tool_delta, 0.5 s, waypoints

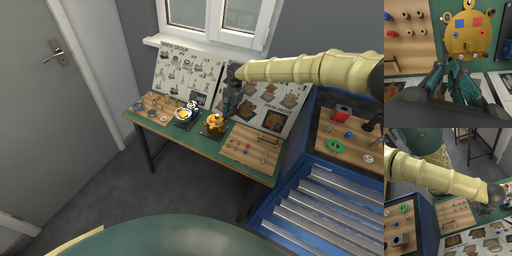R 185 631 671, 0 100 -1, -62 1 78, 12. Camera 1472, 0 74 67, 100 0 0

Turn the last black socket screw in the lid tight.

R505485502500500581488
